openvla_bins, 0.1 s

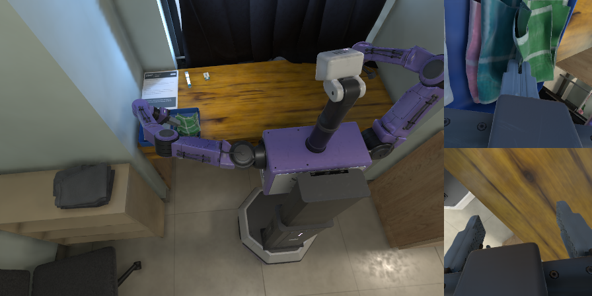R 566 -299 1227, -3 44 90, 43 -80 41, 90. L -234 -130 1343, 73 27 63, 68 -40 -62, 2. Base. Camera 1179, -4 -47 -88

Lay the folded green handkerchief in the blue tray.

128 128 128 128 128 128 243 124 130 131 127 123 131 0 128 128 128
